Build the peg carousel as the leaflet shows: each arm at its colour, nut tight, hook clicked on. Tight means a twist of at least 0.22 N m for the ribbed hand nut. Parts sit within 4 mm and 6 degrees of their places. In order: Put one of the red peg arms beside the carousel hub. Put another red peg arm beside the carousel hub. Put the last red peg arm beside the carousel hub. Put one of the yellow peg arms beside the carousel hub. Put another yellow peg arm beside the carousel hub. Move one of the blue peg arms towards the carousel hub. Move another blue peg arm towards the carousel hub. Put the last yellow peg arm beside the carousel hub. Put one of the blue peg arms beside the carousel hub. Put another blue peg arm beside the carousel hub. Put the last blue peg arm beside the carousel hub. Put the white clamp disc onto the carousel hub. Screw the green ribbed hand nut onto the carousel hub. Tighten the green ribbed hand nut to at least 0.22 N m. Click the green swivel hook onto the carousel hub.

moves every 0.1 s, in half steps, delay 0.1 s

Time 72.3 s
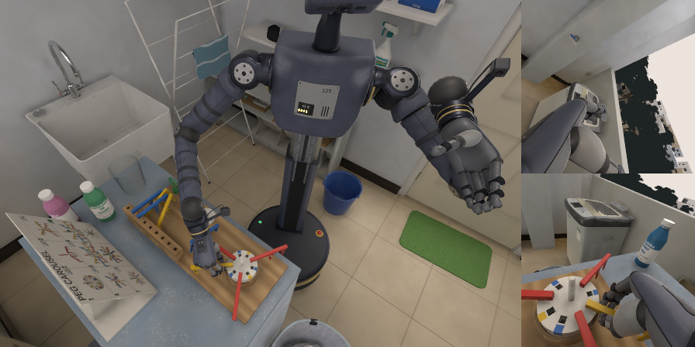C549 R475729347535594500505498400007t515536624i523558626m506558625r490543556l478542551e437675449 L587586327432496427432467565096t515512623i521394624m504394625r487393622l472396602e646646372

Rt500499500i500499500m500499500
R500502500t500499500i500501500m500501500
R500500500501500498500t500498500i500503500m500503500
Rt500497500i500504500m500504500
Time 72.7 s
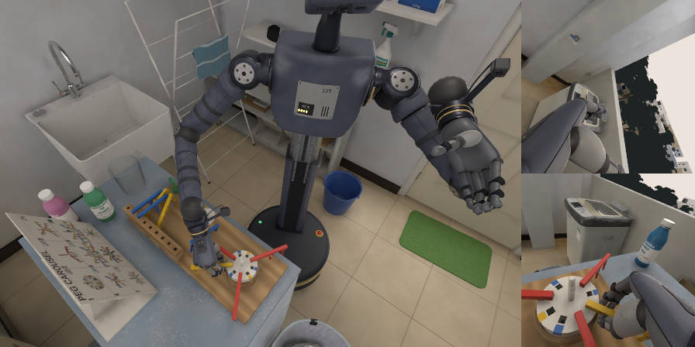C549 R475729347535594500505498400010t514534625i524559626m506559626r490543556l478542551e437675449 L587586327432496427432467565096t515512623i521394624m504394625r487393622l472396602e646646372

R500492500e492492500
R499472502i500502500r500499502l500499501
R495454505500498500500r501496504l501497503
R476458520496486507500r500499505l501498505
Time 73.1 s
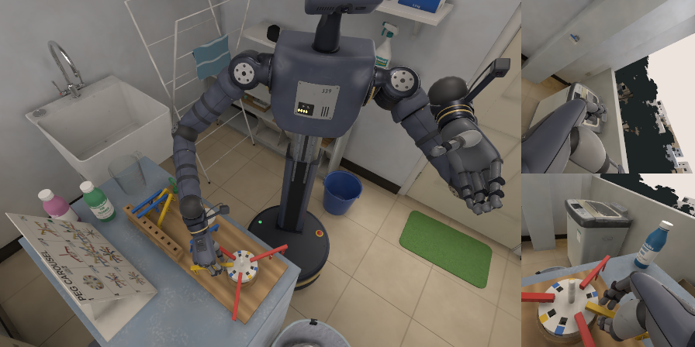C549 R475725347535594500505498400016t514532625i524563626m506563626r490542557l478541551e436674449 L587586326432496427432467565096t515512623i521394624m504394625r487393622l472396602e646646372

R454472537492476514500r500499503
R443486548489470518500r500501504l500500502
R442492550489468518500r500501503l500501503
R440494549491468516500r500501503
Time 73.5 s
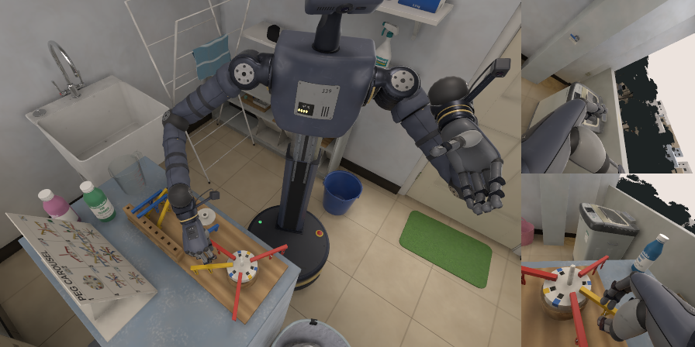C549 R464720355525597499523493403017t514531625i524563626m506563626r490541562l478539556e428666454 L587586326432496427432467565096t515512623i521394624m504394625r487393622l472396602e646646372

R441496547494468515500r500500502l500500502
R441498547496466515500
R443502548498464514500r500499501l501500501
R440502549499464512500r500499501l501500501
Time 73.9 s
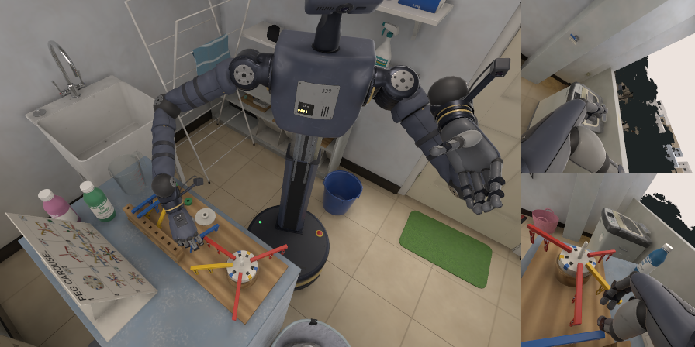C549 R451719366514599499547493412017t514531625i524563626m506563626r490542565l478539558e421655462 L587586326432496427432467565096t515512623i521394624m504394625r487393622l472396602e646646372

R438502551501464511500
R436504550504464507500r500499501
R436504548507462506500
R438506549507462504500
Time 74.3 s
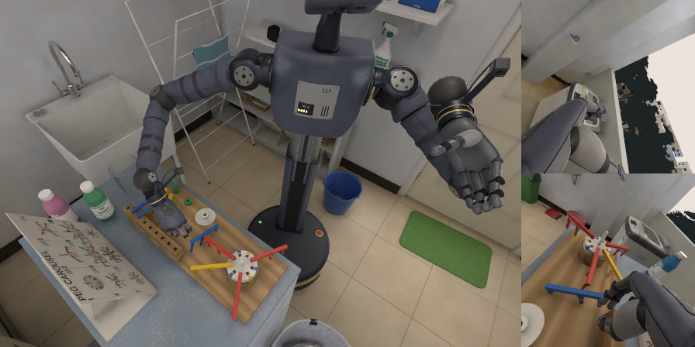C549 R438720377507600503568498427017t514531625i524563626m506563626r490540566l479540559e418649465 L587586327432496427432467565096t515512623i521394624m504394625r487393622l472396602e646646372

R437506546510464503500
R437510546513464499500
R436512548513464498500
R436516548514464496500
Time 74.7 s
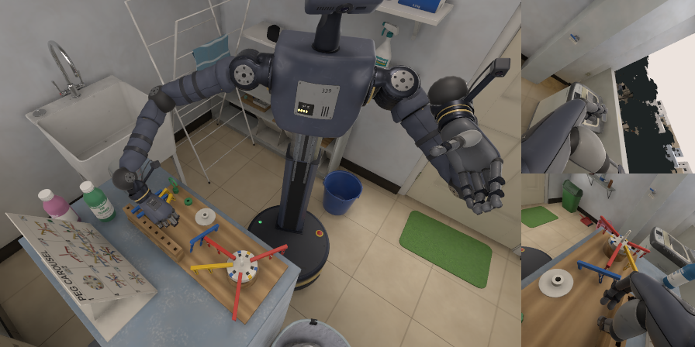C549 R424721387504599512586502448017t514531625i524563626m506563626r490540566l479540559e418649464 L587586327432496427432467565096t515512623i521394624m504394625r487393622l472396602e646646372

R439520545514466496500
R452532536512474495500
R470540525507482496500
R486528513504490499500
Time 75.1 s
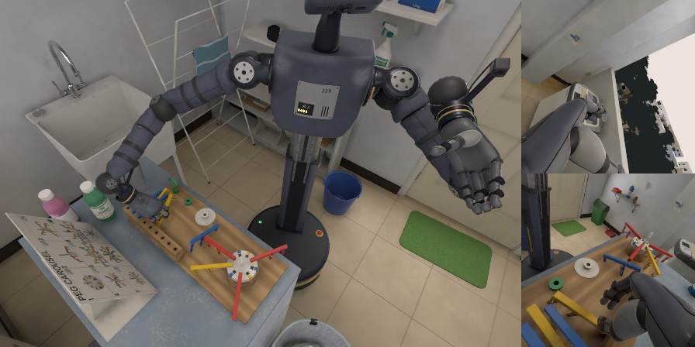C549 R412727397505598520595502468017t514531625i524563626m506563626r490540566l479540559e420652456 L587586327432496427432467565096t515512623i521394624m504394625r487393622l472396602e646646372

hold
hold
hold
hold
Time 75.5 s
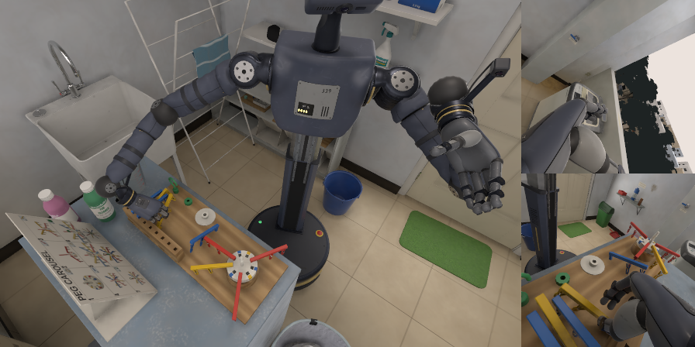C549 R411729398505598522596502471017t514531625i524563626m506563626r490540566l479540559e421655453 L587586327432496427432467565096t515512623i521394624m504394625r487393622l472396602e646646372

Re506512500
Re514526502
R500502500e519534499
Re521536498
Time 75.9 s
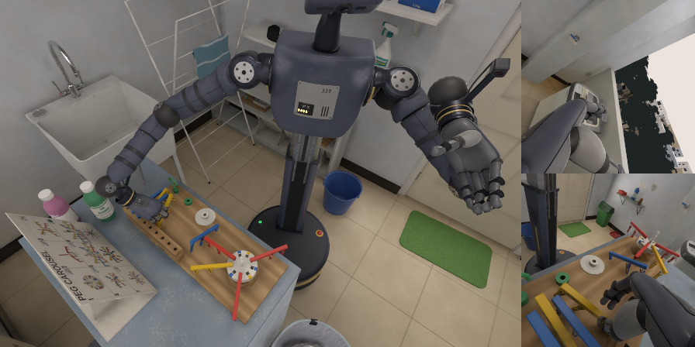C549 R411729397504598522596502471017t514531625i524563626m506563626r490540566l479540559e422657453 L587587326432496427432467565096t515512623i521394624m504394625r487393622l472396602e646646372

Re524536496
Re527536493
Re528534489
Re529534487
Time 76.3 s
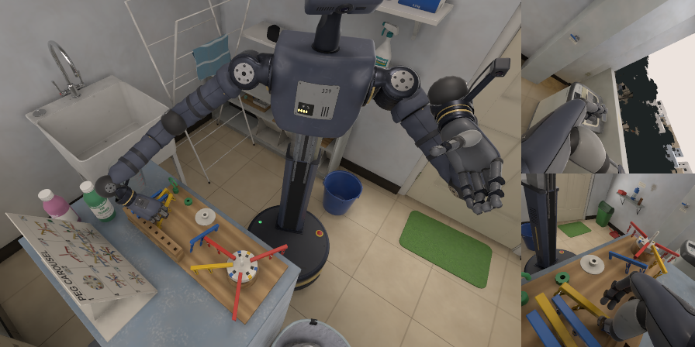C549 R411729397505598521596502471017t514531625i524563626m506563626r490540566l479540559e427665452 L587586327432496427432467565096t515512623i521394624m504394625r487393622l472396602e646646372

Re529532485
Re530530482
Re528526481
hold
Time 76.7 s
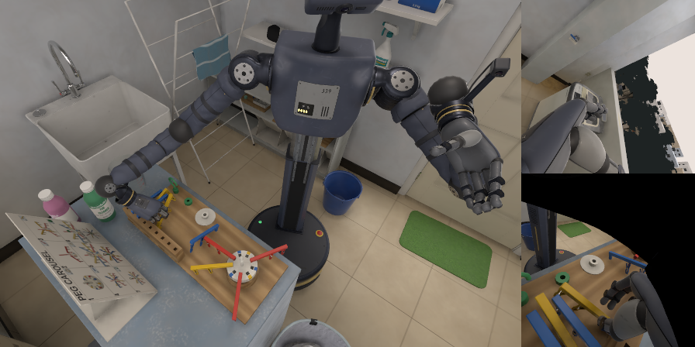C549 R411729398505598521596502471017t514531625i524563626m506563626r490540566l479540559e434672449 L587586327432496427432467565096t515512623i521394624m504394625r487393622l472396602e646646372

hold
hold
R502516501
R502530501e498496499
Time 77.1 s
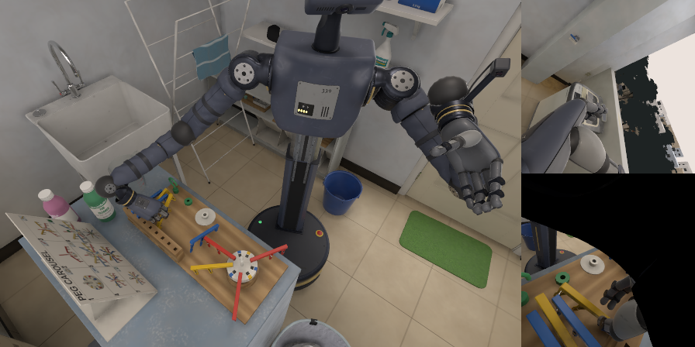C549 R411730397504598522596502471017t514531625i524563626m506563626r490540566l479540559e435673448 L587586327432496427432467565096t515512623i521394624m504394625r487393622l472396602e646646372

R502534499500498500500e497494497
R500526500
R502514501
hold
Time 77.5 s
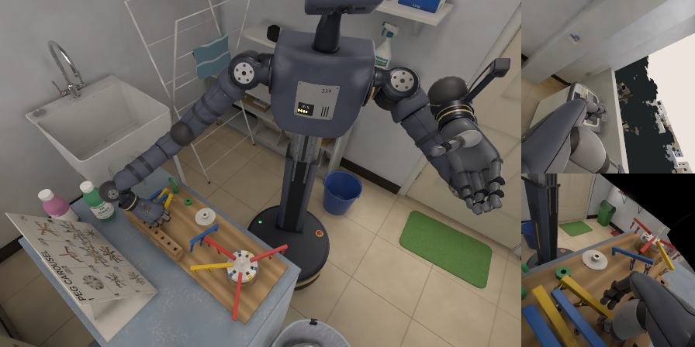C549 R411736397504597522596502472017t514531625i524563626m506563626r490540566l479540559e435673447 L587587326432496427432467565096t515512623i521394624m504394625r487393622l472396602e646646372

R500500500
hold
hold
Rt501505500i500495500m500495500
Rt501506500i500494500m500494500
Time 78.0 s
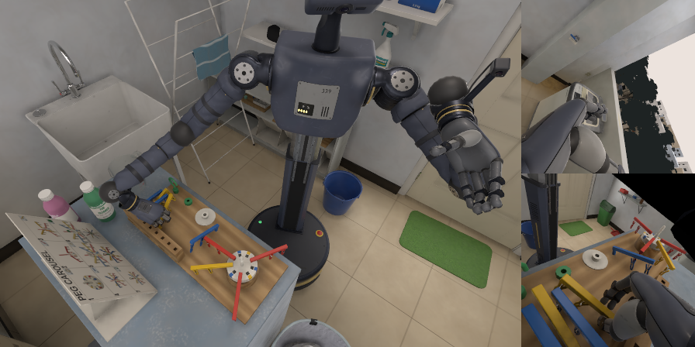C549 R411736397504598522596502472017t514531625i524563626m506563626r490540566l479540559e435673446 L587586327432496427432467565096t515512623i521394624m504394625r487393622l472396602e646646372

Rt500506500i500493500m500494500
Rt500502499i500498499m500499499
R500500500502500501500t501511496i499495497m500496497r500500499l500500499
Rt502519493i498492497m500492496r500500497l500500497
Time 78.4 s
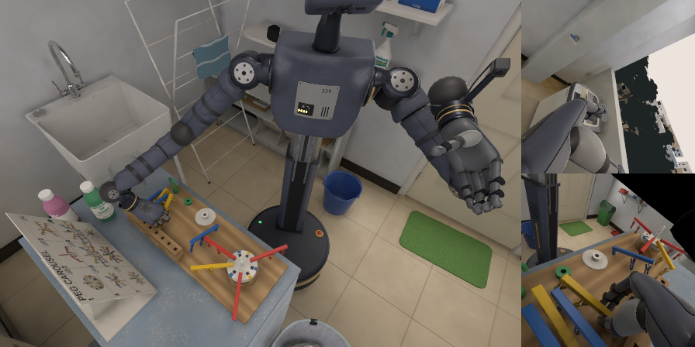C549 R411736397504598522596502472009t515534625i524558626m506558626r490540566l479540559e435673446 L587586327432496427432467565096t515512623i521394624m504394625r487393622l472396602e646646372

R500496500t503524490i498489496m500489495
R500490500498500499500i498488496r500500497l501500497
R500474500t503522491m499489495r500500497
R502458501498500501500r500500497l501501498e483486529
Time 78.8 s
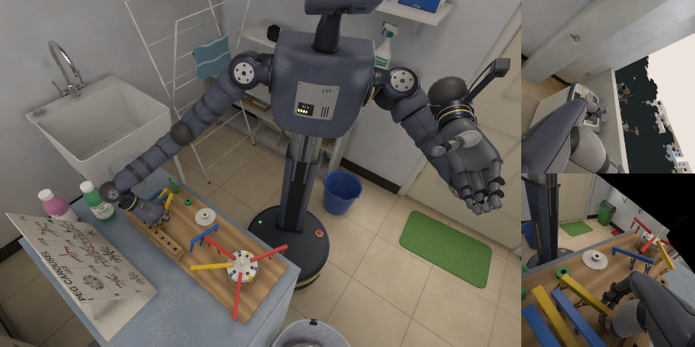C549 R411735397504597522596502472007t515537624i524558626m507558625r490540563l479540556e435673447 L587586326432496427432467565096t515512623i521394624m504394625r487393622l472396602e646646372

R511438497497502503500r500500497l500500498e474478547
R527428493493502504500e474476555
R561444482487500509500r500501497l500500498e489492561
R591466472480500513500e510512559
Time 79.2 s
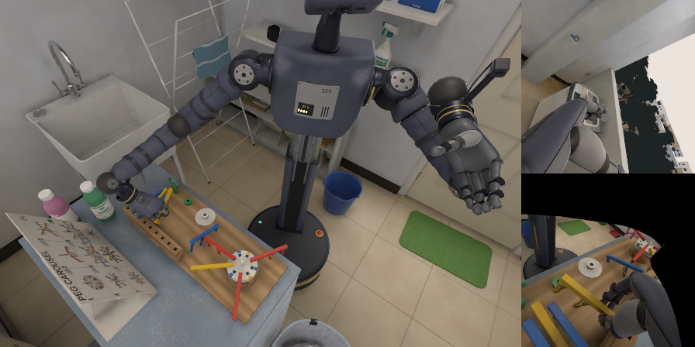C549 R414723396502598519596504471007t515537624i524558626m506558625r490540559l479540554e431669455 L587586326432496427432467565096t515512623i521394624m504394625r487393622l472396602e646646372

R606478466478502512500
R606482464476504510500r500501499l500501499
R604484463479504507500
R604486465482502503500
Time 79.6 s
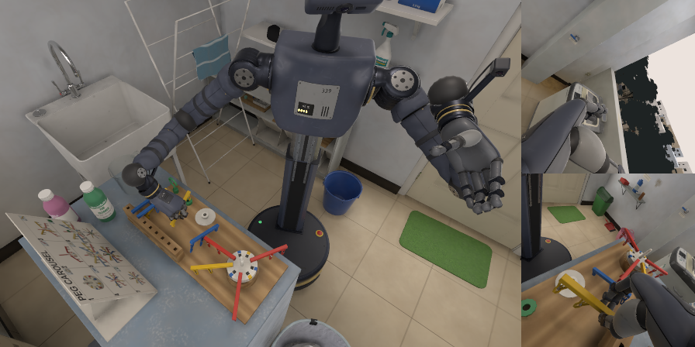C549 R434717389492600504595509469007t515537624i524558626m506558625r490541557l479540552e435673466 L587586327432496427432467565096t515512623i521394624m504394625r487393622l472396602e646646372

R602490465487502501500r499501499l500501499
R602490463490504497500e538534482
R603490461495504496500e540534468
R603492461501504496500e537532457
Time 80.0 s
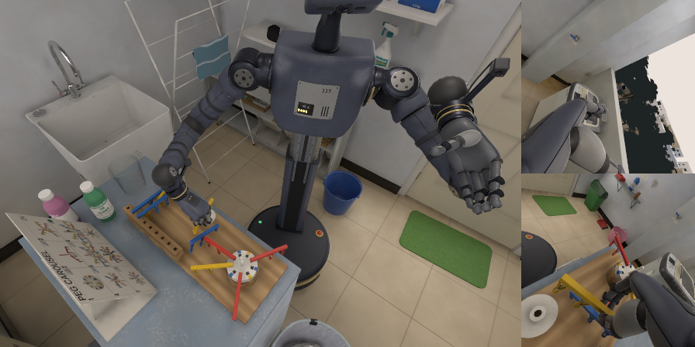C549 R456715381491599494594507466007t515537624i524558626m506558625r490542556l478542551e442680465 L587586327432496427432467565096t515512623i521394624m504394625r487393622l472396602e646646372

R603494461507504498500e537528444
R603496459511504499500e542524433
R601498458515504500500e546520426
R601504460518506503500e552516421
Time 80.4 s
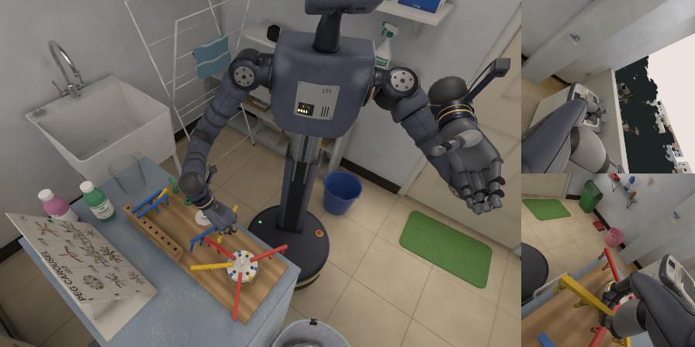C549 R479713372492600498593507464007t515537624i524558626m506558625r490542556l478542551e450686453 L587586327432496427432467565096t515512623i521394624m504394625r487393622l472396602e646646372

R592514462517506507500e554514428
R577522470512504508500
R544522484507502504500
R514518496
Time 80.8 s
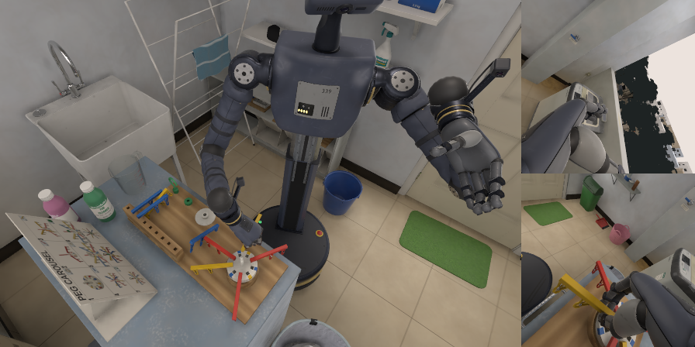C549 R498716365488599511591516461007t515537624i524558626m506558625r490542556l478542551e461689438 L587587326432496427432466565096t515512623i521394624m504394625r487393622l472396602e646646372

R499512502
hold
hold
hold
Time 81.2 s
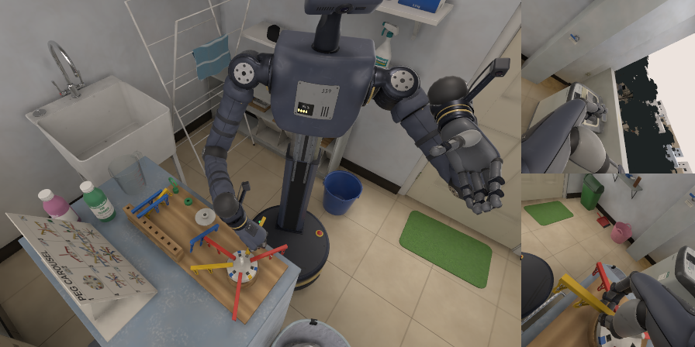C549 R500719364487598512591516461007t515537624i524558626m506558625r490542556l478542551e463689437 L587586327432496427432467565096t515512623i521394624m504394625r487393622l472396602e646646372

hold
hold
R496506499502500499500
R496514499504500499500
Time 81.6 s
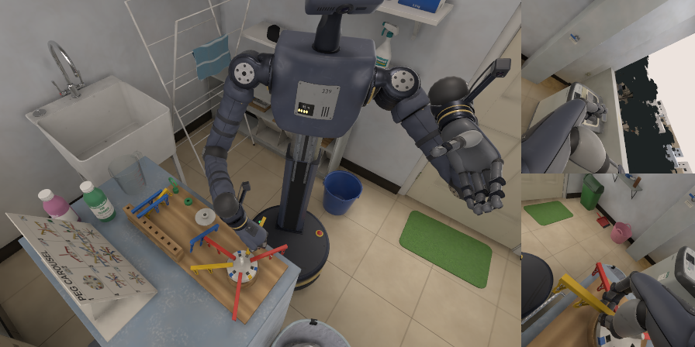C549 R500719364487598512591516461007t515537624i524558626m506558625r490542556l478542551e463689437 L587587326432496427432466565096t515512623i521394624m504394625r487393622l472396602e646646372

R499512498504500499500
R503508497
R505504495
R505502497498502499500
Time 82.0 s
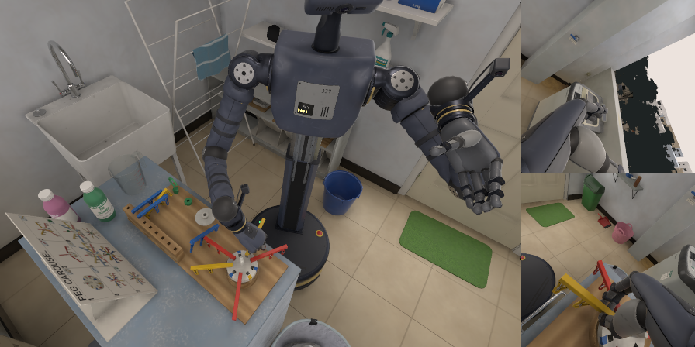C549 R500721364488598515591517462007t515537624i524558626m506558625r490542556l478542551e463689436 L587587326432496427432466565096t515512623i521394624m504394625r487393622l472396602e646646372

R501498498496502493500
R494498500492504485500
R491504508482504484500
R494510515470504489500
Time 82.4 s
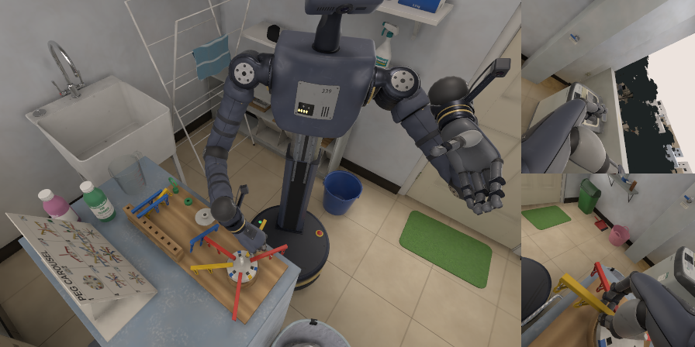C549 R500721363494599512591511460007t515537624i524558626m506558625r490542556l478542551e463690438 L587586326432496427432466565096t515512623i521394624m504394625r487393622l472396602e646646372

R498512516466502496500
R500512515470500504500
R501512511482500505500
R499510504
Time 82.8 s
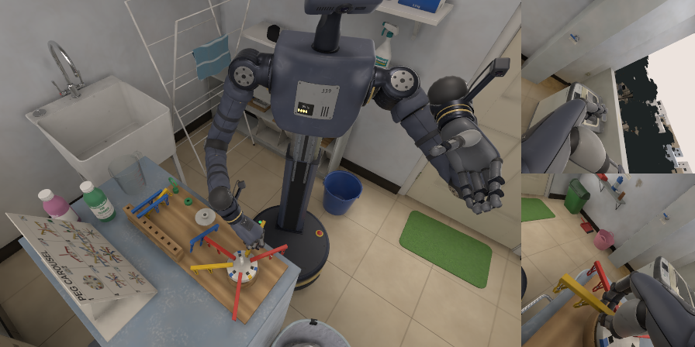C549 R500724365496599488591498458007t515537624i524558626m506558625r490542556l478542551e462692454 L587586327432496427432467565096t515512623i521394624m504394625r487393622l472396602e646646372

hold
R498502499500500500500
hold
R499500502
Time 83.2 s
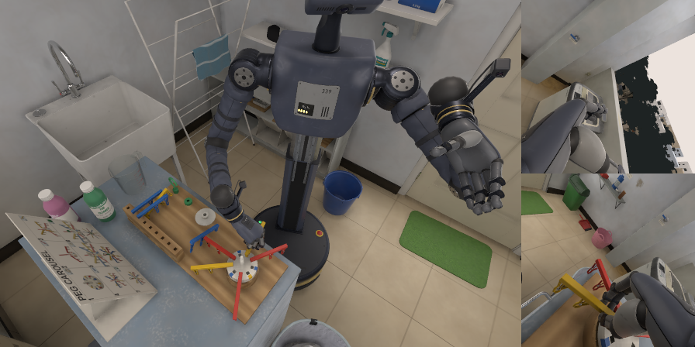C549 R499725365496599486590498457007t515537624i524558626m506558625r490542556l478542551e462692455 L587587326432496427432466565096t515512623i521394624m504394625r487393622l472396602e646646372

hold
hold
R500506500t503521492i497487495r500501500
R498514499
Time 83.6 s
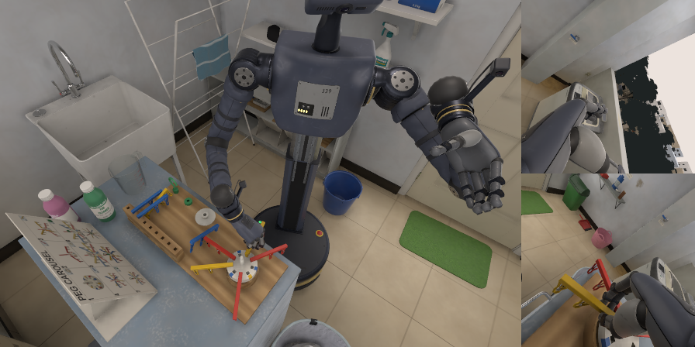C549 R499725366496599486590498457007t515537624i524558626m506558625r490542556l478542551e462692455 L587586327432496427432467565096t515512623i521394624m504394625r487393622l472396602e646646372

R499518502
R499514502499500498500
R500508500
R500504500
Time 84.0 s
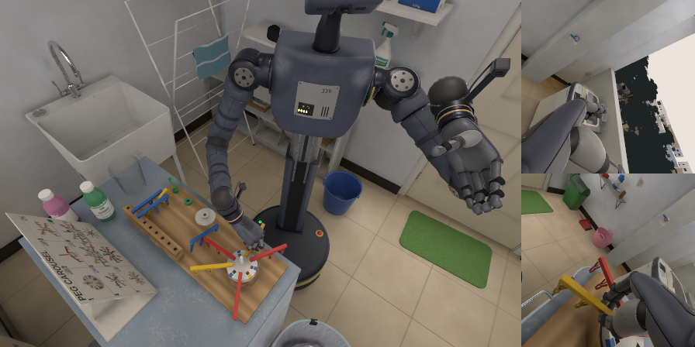C549 R499728366496599486590497458007t515536624i523558626m506558625r490543556l478542551e462693456 L587586326432496427432467565096t515512623i521394624m504394625r487393622l472396602e646646372

hold
hold
Rt502511497i499494498m500495498
R500498500502500501500t500501500i500499500m500499500
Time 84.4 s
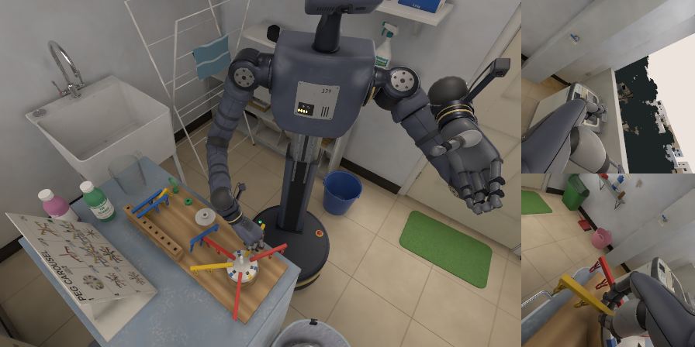C549 R499729366497599486590497457007t515536624i523558626m506558625r490543556l478542551e463693456 L587586327432496427432467565096t515512623i521394624m504394625r487393622l472396602e646646372

Rt500499500i500502500m500502500
R500498500502500499500t500498500i500503500m500503500
R500498500t500497500i500504500m500504500
R498492499m500503500
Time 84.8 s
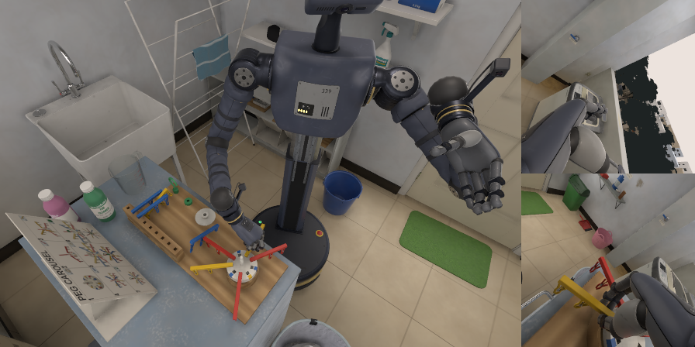C549 R499728366497599487590497457011t515534625i523560626m506560625r490543556l478542551e462693455 L587586326432496427432467565096t515512623i521394624m504394625r487393622l472396602e646646372

R496474501i500502500e501500498
R488458505498500499500r500498504l500499501
R455462518492502500500r500499504l501498505
R420476531487504501500r500499507l500498504
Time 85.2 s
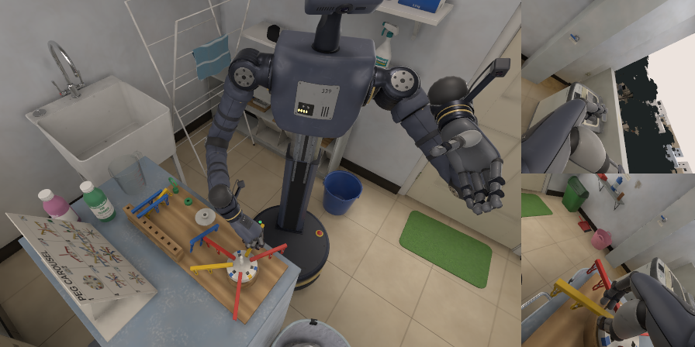C549 R497722366498599486590496457017t515531625i523563626m507563625r490541558l478541552e460691457 L587586326432496427432466565096t515512623i521394624m504394625r487393622l472396602e646646372

R402486538485506502500r500499505l501499506e458476573
R397490539486508504500r500499505e464474573
R398494537490508507500r500500502l501500503e466470567
R400496536491506508500r500500502e466468559
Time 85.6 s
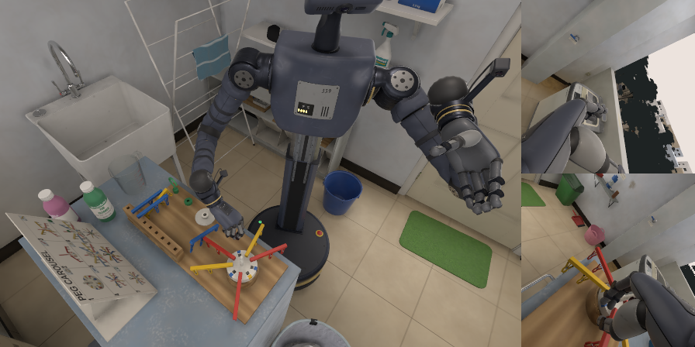C549 R479719373495597477589493454017t515531625i523563626m507563625r490540564l479539558e453687469 L587586327432496427432467565096t515512623i521394624m504394625r487393622l472396602e646646372

R400496536495508509500r500500501l500500501e471468552
R398496535499508510500e473470542
R398498535502508509500
R398500535502508509500
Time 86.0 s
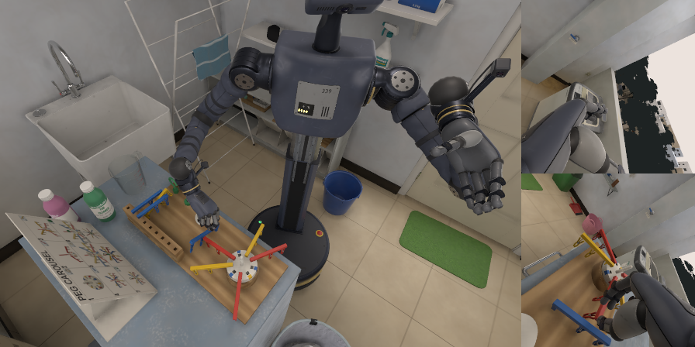C549 R457718381488596473586497449017t515531625i523563626m507563625r490540566l479539559e447680480 L587587326432496427432466565096t515512623i521394624m504394625r487393622l472396602e646646372

R398500535504508507500
R398498535507508506500
R399498533505508504500
R398502535506508500500e482482503
